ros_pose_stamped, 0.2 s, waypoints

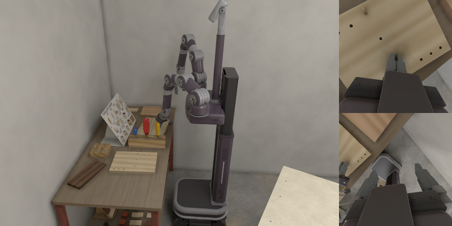R 207 -440 1007, 1 0 -100, -58 -81 0, 94. L 368 -179 799, 31 -36 -88, -74 -68 2, 6. Base. Camera 123 1761 1908, 7 -89 -45, -100 -8 0
right_pose: {position: {x: 0.2068, y: -0.4399, z: 1.0069}, orientation: {x: -0.952, y: 0.306, z: -0.003, w: 0.001}}
right_gripper: {position: 0.0940}
left_pose: {position: {x: 0.3680, y: -0.1786, z: 0.7990}, orientation: {x: 0.888, y: -0.387, z: 0.223, w: 0.108}}
left_gripper: {position: 0.0062}
base: {forward: 0.0000, left: 0.0000, turn_left: 0.000}

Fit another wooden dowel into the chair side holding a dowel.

right_pose: {position: {x: 0.2075, y: -0.4404, z: 1.0070}, orientation: {x: -0.952, y: 0.306, z: -0.002, w: 0.001}}
left_pose: {position: {x: 0.3685, y: -0.1800, z: 0.7885}, orientation: {x: 0.889, y: -0.387, z: 0.220, w: 0.110}}
left_gripper: {position: 0.0001}
base: {forward: 0.0001, left: -0.0001, turn_left: 0.000}
